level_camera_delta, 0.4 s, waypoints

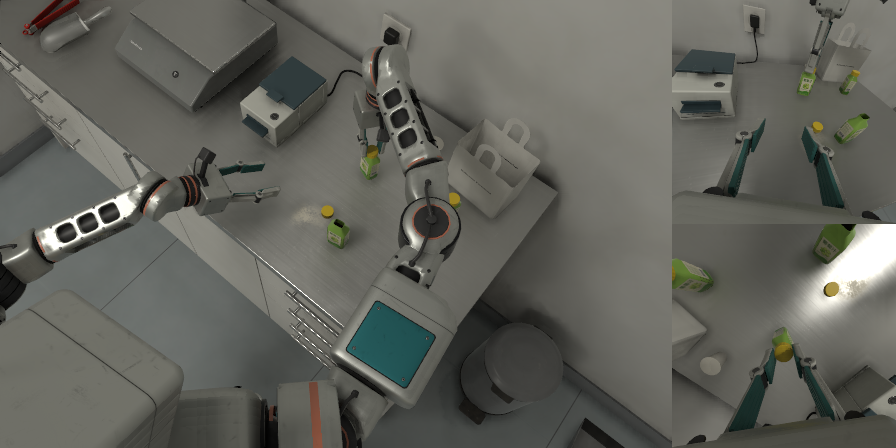R 124 1055 718, 0 100 0, -97 0 -25, 30. L -123 1073 637, 75 48 45, 51 1 -86, 64. Camera 1175, 3 90 44, 100 -4 0

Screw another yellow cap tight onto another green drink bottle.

R518513503500480499489 L500500500
